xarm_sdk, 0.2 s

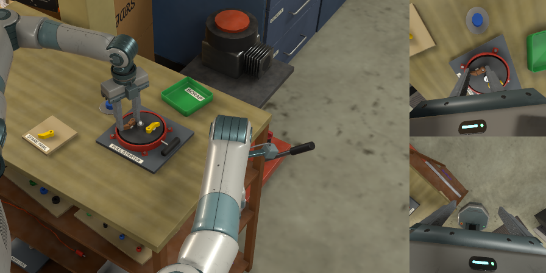R 602 12 262, 0 0 -100, 0 -100 0, 128. L 404 554 56, -1 0 -100, 87 50 -1, 46. Base. Camera 436 -829 1382, 10 70 -71, 99 -13 1
right.set_servo_cartesian([602.3, 11.8, 261.9, 179.9, 0.1, 0.0])
right.set_gripper_position(850)
left.set_servo_cartesian([403.7, 554.1, 56.5, -179.7, -0.2, 119.9])
left.set_gripper_position(305)
base.move(0.0, 0.0, 0.0)

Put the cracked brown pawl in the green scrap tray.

right.set_servo_cartesian([602.2, 11.6, 261.9, 179.9, 0.1, 0.0])
left.set_servo_cartesian([403.4, 553.3, 64.1, -179.8, 0.1, 120.0])
left.set_gripper_position(239)
base.move(0.0, -0.1, 0.0)
